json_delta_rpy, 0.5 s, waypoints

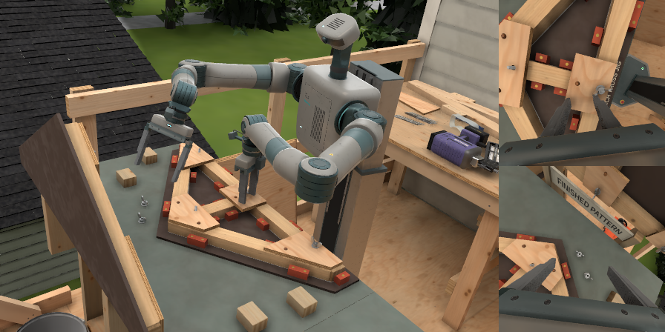R 729 57 162, 39 17 -91, 67 -73 15, 128. L 442 152 72, -1 -1 -100, -82 -57 1, 54. Base. Camera 1085 1395 977, -40 -77 -49, -91 41 9

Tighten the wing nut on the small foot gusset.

{"right": {"position": {"x": -0.2, "y": -0.2, "z": -0.1}}, "left": {"position": {"x": 11.8, "y": -47.8, "z": -0.1}, "rotation": {"roll": 0.2, "pitch": -0.6, "yaw": -0.6}}, "base": {"forward": 0.2, "left": 0.3, "turn_left": 0.0}}
